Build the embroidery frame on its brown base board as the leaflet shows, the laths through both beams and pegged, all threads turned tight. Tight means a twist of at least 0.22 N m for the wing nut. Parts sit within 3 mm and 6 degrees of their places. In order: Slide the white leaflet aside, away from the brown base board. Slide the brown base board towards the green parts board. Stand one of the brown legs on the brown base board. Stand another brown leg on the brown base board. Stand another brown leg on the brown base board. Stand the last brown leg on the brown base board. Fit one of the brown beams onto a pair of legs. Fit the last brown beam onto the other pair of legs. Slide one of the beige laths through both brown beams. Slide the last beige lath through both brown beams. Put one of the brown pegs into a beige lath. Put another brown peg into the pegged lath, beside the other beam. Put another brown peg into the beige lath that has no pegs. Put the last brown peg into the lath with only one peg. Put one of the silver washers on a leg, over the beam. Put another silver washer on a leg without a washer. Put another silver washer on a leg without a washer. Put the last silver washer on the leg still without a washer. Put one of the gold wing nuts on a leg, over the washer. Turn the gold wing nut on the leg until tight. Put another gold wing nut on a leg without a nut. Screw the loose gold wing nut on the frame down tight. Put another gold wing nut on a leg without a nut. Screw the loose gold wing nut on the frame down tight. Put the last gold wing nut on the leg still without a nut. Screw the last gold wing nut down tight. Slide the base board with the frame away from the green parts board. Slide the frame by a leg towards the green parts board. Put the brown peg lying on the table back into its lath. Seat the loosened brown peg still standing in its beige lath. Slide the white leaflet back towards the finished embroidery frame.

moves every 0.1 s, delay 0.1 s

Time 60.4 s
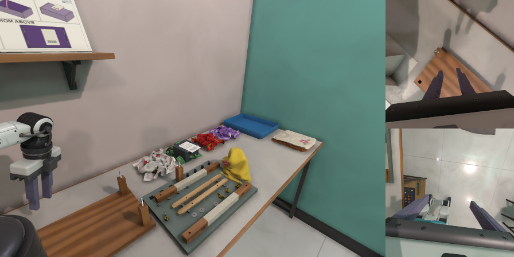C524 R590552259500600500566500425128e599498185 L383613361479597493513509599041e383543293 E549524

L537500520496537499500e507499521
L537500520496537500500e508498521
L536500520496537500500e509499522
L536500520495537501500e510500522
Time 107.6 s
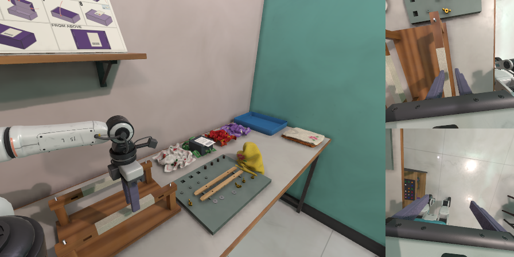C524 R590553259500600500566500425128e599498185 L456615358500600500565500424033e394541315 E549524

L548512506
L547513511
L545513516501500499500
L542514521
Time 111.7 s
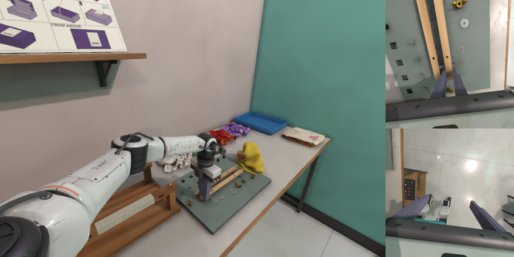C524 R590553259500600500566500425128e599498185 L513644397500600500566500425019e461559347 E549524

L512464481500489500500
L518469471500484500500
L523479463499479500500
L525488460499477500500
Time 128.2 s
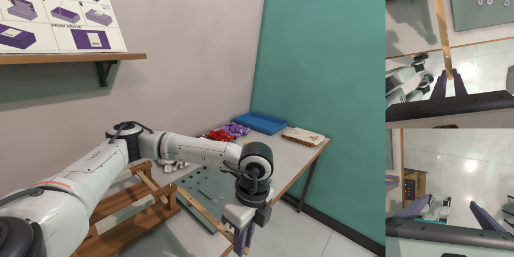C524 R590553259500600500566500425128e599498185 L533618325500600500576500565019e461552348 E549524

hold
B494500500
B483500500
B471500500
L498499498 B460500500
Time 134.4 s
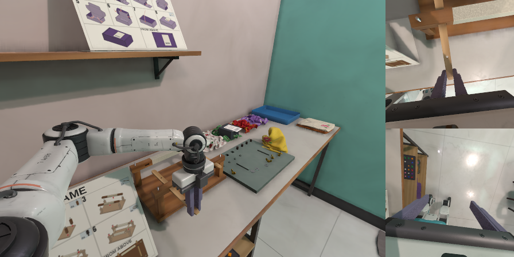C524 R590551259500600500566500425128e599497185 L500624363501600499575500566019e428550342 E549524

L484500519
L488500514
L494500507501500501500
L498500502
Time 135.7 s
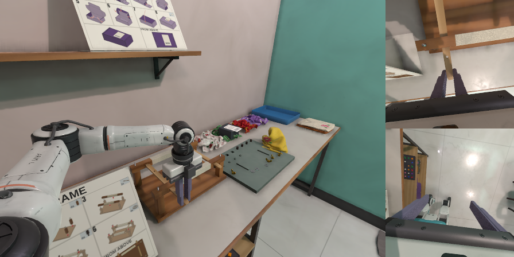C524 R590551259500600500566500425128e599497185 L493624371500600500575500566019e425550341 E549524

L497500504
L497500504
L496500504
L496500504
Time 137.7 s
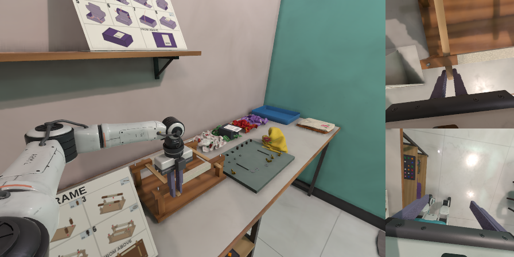C524 R590551259500600500566500425128e599497185 L485624381500600500575500566019e422549340 E549524

L496500505
L497500503
L499500501500500500500
hold
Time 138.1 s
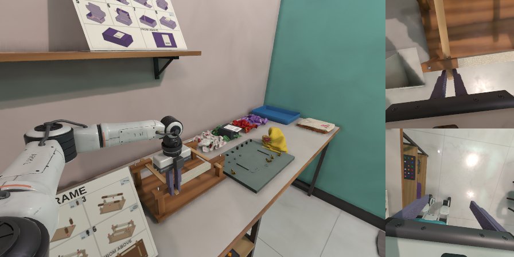C524 R590551259500600500566500425128e599497185 L483624382500600500575500566019e422549340 E549524

hold
hold
L500500500500500500515
hold
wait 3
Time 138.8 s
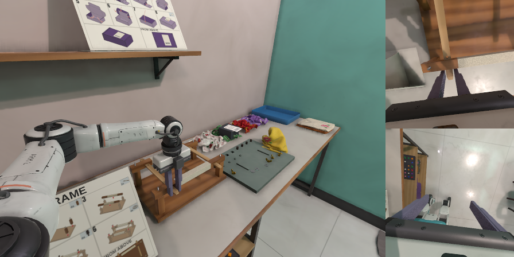C524 R590551259500600500566500425128e599497185 L484624382500600500575500566035e422549340 E549524

hold
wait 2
L500493500
L500484500500500500496
L500474500
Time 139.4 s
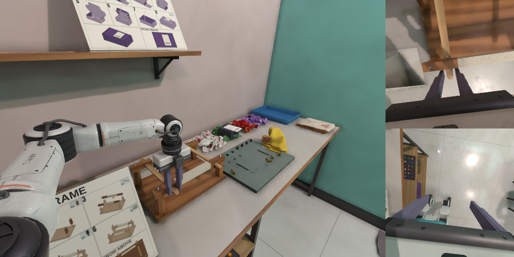C524 R590551259500600500566500425128e599497185 L483621382500600500575500566034e422549339 E549524

L500468500e499492501
L500471500e500492500
L501479500
L500490499
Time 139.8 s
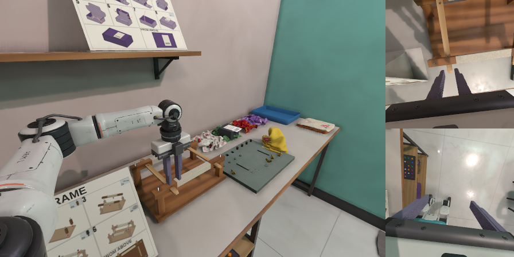C524 R590552259500600500566500425128e599497186 L483610382500600500575500566030e422546339 E549524

L500497500
hold
hold
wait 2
B502500500
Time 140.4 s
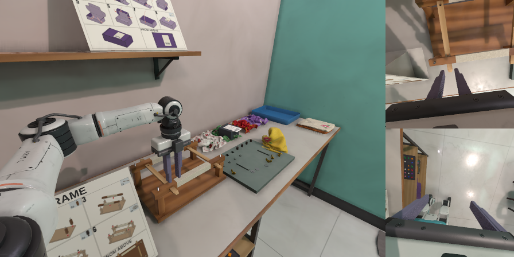C524 R590552259500600500566500425128e599497185 L483608382500600500575500566030e422546340 E549524

B508500500
B515500500
B523500500
B530500500
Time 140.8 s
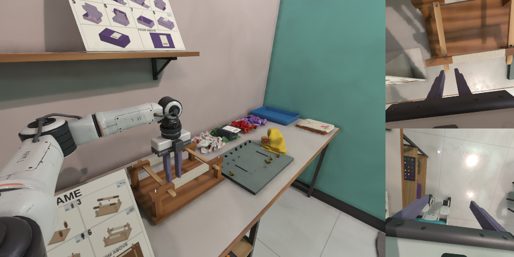C524 R590552259500600500566500425128e599497186 L484608382500600500575500566030e422546340 E549524

B537500500
B544500500
B550500500
B554500500
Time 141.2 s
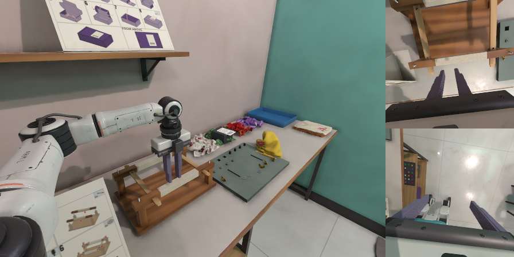C524 R590552259500600500566500425128e599497186 L484608382500600500575500566030e422546340 E549524

B558500500
B563500501
B566500501
B568500500
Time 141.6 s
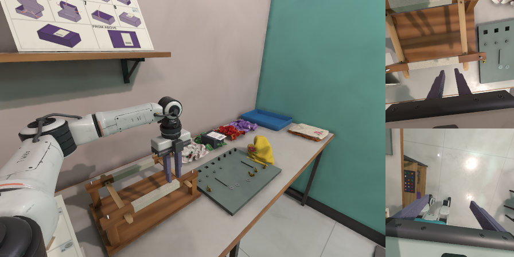C524 R590552259500600500566500425128e596497183 L484608382500600500575500566030e419546337 E549524

B569500500
B569500500
B569500500
B568500500
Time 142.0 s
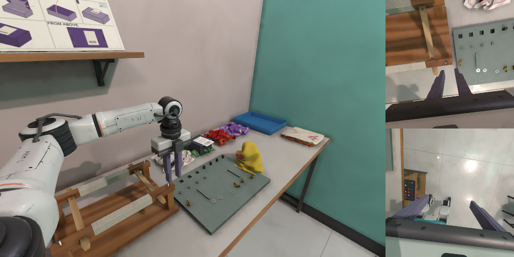C524 R590552259500600500566500425128e596497183 L483609382500600500575500566030e419546337 E549524

B566500500
B562500500
B558500500
B554500501
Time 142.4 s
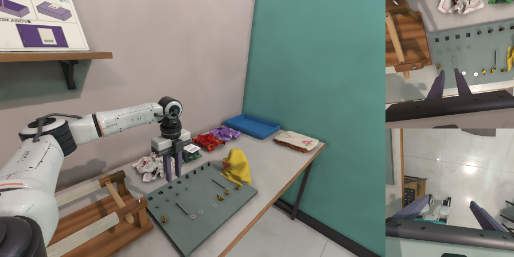C524 R590552259500600500566500425128e599497185 L483609382500600500575500566030e422546339 E549524

B549500501
B543500500
B536500500
B529500500
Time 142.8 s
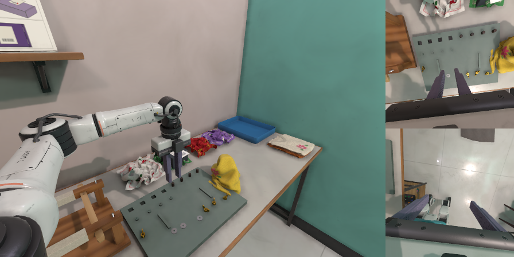C524 R590552259500600500566500425128e599497185 L483609382500600500575500566030e422546339 E549524

B522500500
B515500500
B507500500
hold
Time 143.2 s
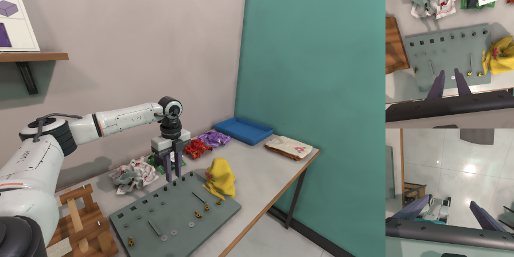C524 R590552259500600500566500425128e598497185 L483609382500600500575500566030e421546339 E549524

hold
hold
hold
hold
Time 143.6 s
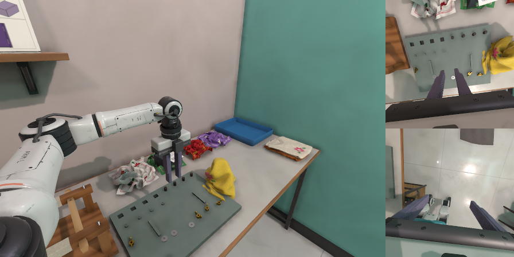C524 R590552259500600500566500425128e599497185 L484608382500600500575500566030e422546340 E549524

hold
L497499506500497500500
L493501514500492500500
L488512523500487500500
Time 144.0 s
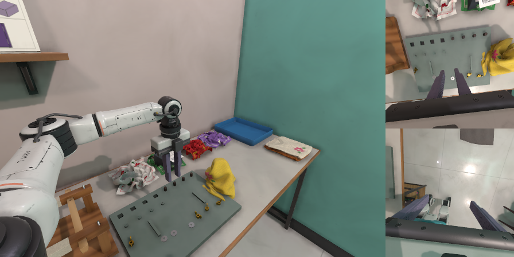C524 R590552259500600500566500425128e599497185 L483608384500600500573500568030e422546340 E549524

L485524530500484500500
L483531533500483500500
L483533533501482500500
L483534533501482500500
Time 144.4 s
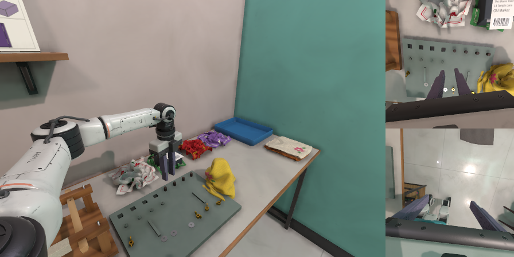C524 R590552259500600500566500425128e599497185 L476619397500600499554501584030e425548341 E549524

L484534531501483501500
L488526524501487501500
L492517516501492500500
L496508508502496500500
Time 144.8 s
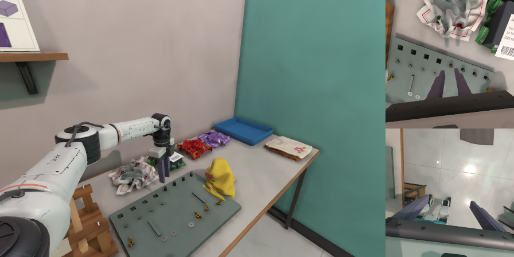C524 R590552259500600500566500425128e599497185 L469632409500600499533501594030e435553344 E549524

hold
hold
L500506500500500500500
L501513500
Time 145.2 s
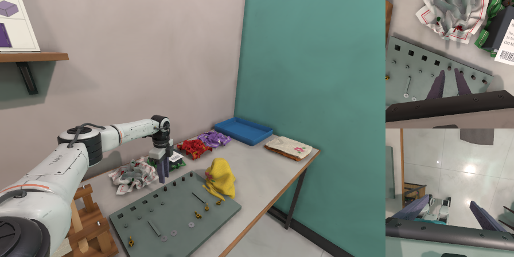C524 R590552259500600500566500425128e599497185 L469633410500600500532500595030e435554344 E549524

L501518500
L500520500
L500519500
L501515500
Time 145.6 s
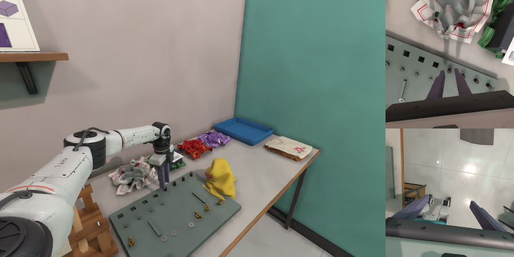C524 R590552259500600500566500425128e599497185 L469641410500600500532500595030e437556344 E549524

L500510500
L500505500
L500502500
hold
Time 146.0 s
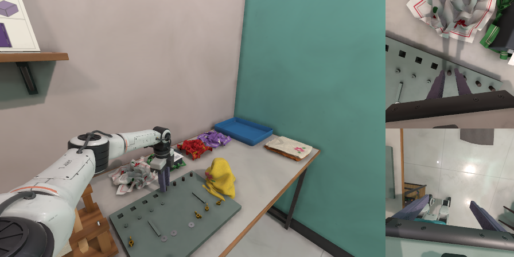C524 R590552259500600500566500425128e599497185 L470645410500600500532500595030e438558345 E549524

hold
L500500500500500500470
hold
hold
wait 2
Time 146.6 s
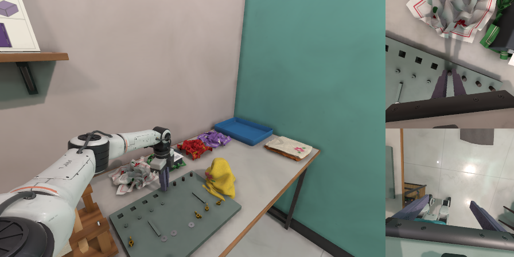C524 R590552259500600500566500425128e599497185 L469645410500600500532500595013e438558345 E549524

hold
hold
hold
L500493500
L500486500
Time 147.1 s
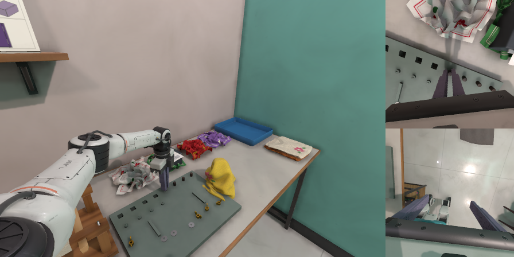C524 R590552259500600500566500425128e599497185 L469644410500600500532500595012e438558344 E549524

L499479500
L496475499
L487470493499499500500
L477467487499497500500
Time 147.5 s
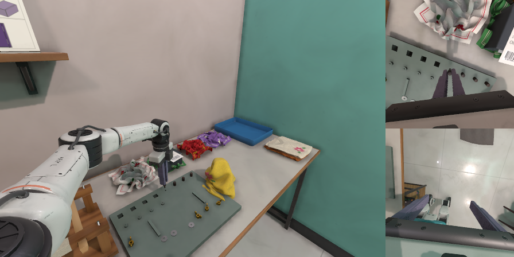C524 R590552259500600500566500425128e599497185 L467633409500600500531500595013e432553343 E549524

L467471482500496500500
L462477480500496500500
L459483478499496500500
L458487477498496500500
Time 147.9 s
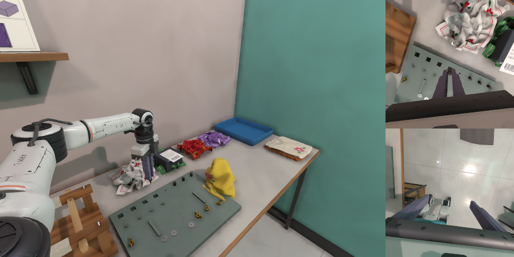C524 R590552259500600500566500425128e599497185 L451622400500600501525499597013e414547335 E549524

L458489477499496500500
L457490478499496500500
L457491477499496500500e472491473
L457491477499496500500
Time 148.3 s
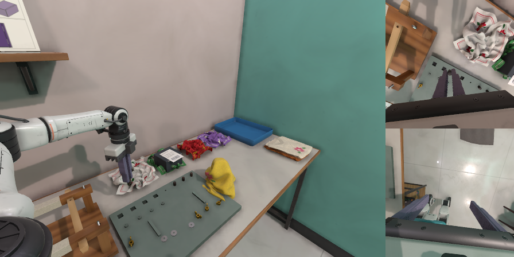C524 R590552259500600500566500425128e599497185 L432618390500600500519500598013e400541322 E549524

L458491477500496500500
L457491477500496500500
L457491478499496500500
L457491478499495500500e485493472
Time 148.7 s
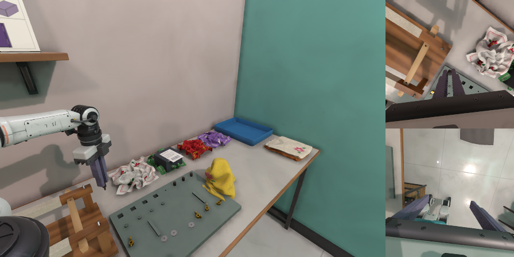C524 R590552259500600500566500425128e599497185 L415614381500600501514499599013e392537312 E549524

L458491478500495500500e486495471
L462491480500496500500e489495474
L471493485e493497482
L482496490499498501500e496499489
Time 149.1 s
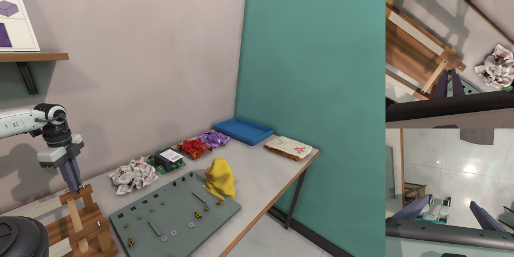C524 R590552259500600500566500425128e599497186 L398610372500600501507499600013e386535299 E549524

L491499495
hold
hold
hold
L500501501
